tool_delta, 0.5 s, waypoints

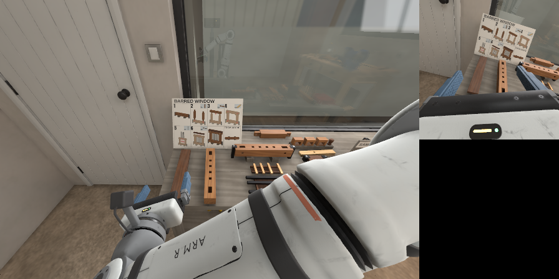R -115 332 230, -3 30 95, 94 -32 13, 110. Base. Camera 1363, 0 62 79, 100 0 0

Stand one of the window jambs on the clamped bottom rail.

R491526525487492504462 B500500500
